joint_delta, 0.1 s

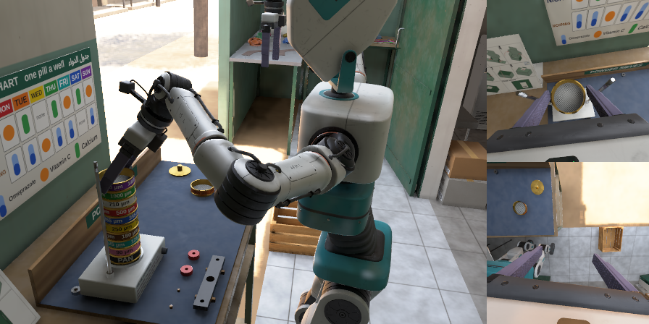R joints 166 52 -138 80 126 -115 17, 373 -415 1279, 0 0 -100, 0 -100 0, 128. L joints 129 73 -105 115 83 -84 50, 504 376 1151, 57 9 -82, 16 -99 0, 92. Torso joints 385. Base. Camera -41 1078 1596, 29 -86 -43, -94 -33 3

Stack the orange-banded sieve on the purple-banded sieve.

R500500500500500500500500 L506501506503506490500500 B500500500
